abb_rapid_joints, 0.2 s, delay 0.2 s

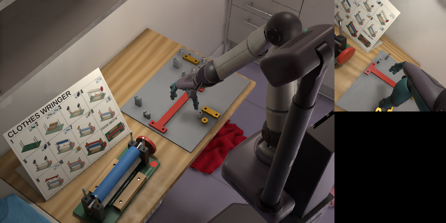R joints 16 17 22 130 104 2 -117, 447 64 157, -4 -1 -100, 96 28 -4, 85, tips 15 -3 125, 24 97 126, 6 97 125, -10 40 66, -21 39 60. Torso joints 710. Base. Camera -411 837 1534, 49 -39 -78, -62 -78 0
MoveAbsJ [16.2,17.4,21.7,130.3,104.0,1.9,-117.2], vmax, fine, tool0;
g_MoveTo 85.0;
Set_thumb [15.1,-3.2,124.5];
Set_index [23.7,96.9,125.7];
Set_middle [6.1,96.8,125.4];
Set_ring [-9.7,40.4,66.1];
Set_little [-21.1,38.8,59.9];
Set_torso [709.6];
Set_base [0.0,0.0,0.0];

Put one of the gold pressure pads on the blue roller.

MoveAbsJ [17.3,24.6,0.1,133.4,116.3,21.2,-145.6], vmax, fine, tool0;
g_MoveTo 85.1;
Set_thumb [15.2,-3.7,124.4];
Set_index [23.7,97.1,125.6];
Set_middle [5.9,97.1,125.2];
Set_ring [-9.7,40.5,66.5];
Set_little [-20.8,38.8,59.9];
Set_base [-0.1,0.0,0.0];
